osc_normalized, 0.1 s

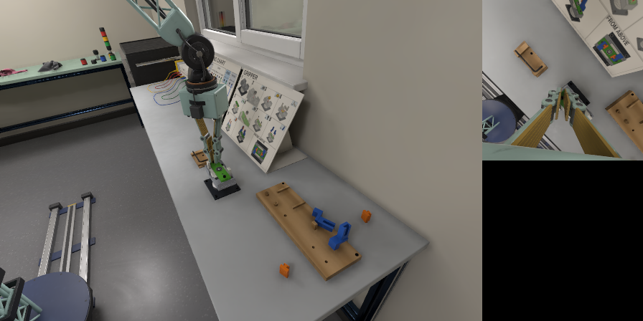R 884 -112 96, 0 1 -100, 66 -75 -1, 8. Base. Camera 695 -780 557, 32 75 -58, 89 -45 -8

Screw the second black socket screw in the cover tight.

[0.005, -0.008, 0.000, -0.001, 0.001, -0.200, 1.00, 0.000, 0.000, 0.000]
